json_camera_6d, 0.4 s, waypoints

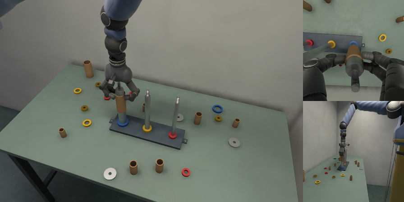R -132 -15 960, -4 71 71, -95 -24 19, 34, tips 0 -29 158, 15 27 159, -15 28 160. Base. Camera 859, 2 -71 -71
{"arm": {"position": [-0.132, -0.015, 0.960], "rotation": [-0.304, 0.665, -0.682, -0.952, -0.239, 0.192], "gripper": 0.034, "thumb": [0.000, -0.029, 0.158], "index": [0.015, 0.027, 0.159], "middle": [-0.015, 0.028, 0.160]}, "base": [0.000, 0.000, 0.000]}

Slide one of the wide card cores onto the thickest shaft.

{"arm": {"position": [-0.132, -0.012, 0.962], "rotation": [-0.304, 0.667, -0.680, -0.952, -0.238, 0.193], "gripper": 0.036, "thumb": [0.000, -0.031, 0.158], "index": [0.015, 0.028, 0.159], "middle": [-0.015, 0.029, 0.160]}, "base": [0.000, 0.000, 0.000]}
